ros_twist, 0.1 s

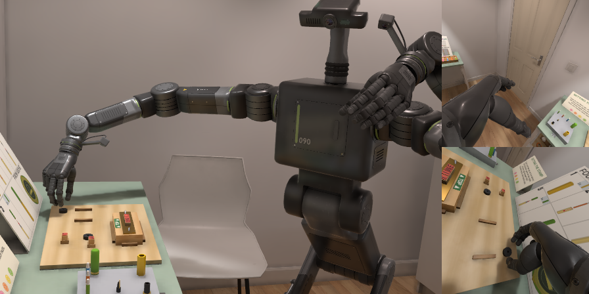R 452 -624 832, 0 0 -100, 93 38 0, 35, tips 15 22 124, 24 72 125, 6 72 125, -10 40 66, -21 39 60. L 468 224 1211, 43 -60 -68, -86 -50 -10, 96, tips 15 12 123, 21 -106 124, 4 -106 125, -13 -107 122, -28 -104 102. Camera 1345 562 1320, -80 -56 -21, -59 81 7

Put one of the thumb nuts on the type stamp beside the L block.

right_twist: {linear: {x: 0.002, y: 0.000, z: -0.038}, angular: {x: 0.00, y: 0.00, z: 0.00}}
right_gripper: {position: 0.036}
right_thumb: {thumb_x: 0.000, thumb_y: 0.000, thumb_z: 0.000}
right_index: {index_x: 0.000, index_y: 0.000, index_z: 0.000}
right_middle: {middle_x: 0.000, middle_y: 0.000, middle_z: 0.000}
right_ring: {ring_x: 0.000, ring_y: 0.000, ring_z: 0.000}
right_little: {little_x: 0.000, little_y: 0.000, little_z: 0.000}
left_twist: {linear: {x: 0.000, y: 0.000, z: 0.000}, angular: {x: 0.00, y: 0.00, z: 0.00}}
left_gripper: {position: 0.096}
left_thumb: {thumb_x: 0.000, thumb_y: 0.000, thumb_z: 0.000}
left_index: {index_x: 0.000, index_y: 0.000, index_z: 0.000}
left_middle: {middle_x: 0.000, middle_y: 0.000, middle_z: 0.000}
left_ring: {ring_x: 0.000, ring_y: 0.000, ring_z: 0.000}
left_little: {little_x: 0.000, little_y: 0.000, little_z: 0.000}
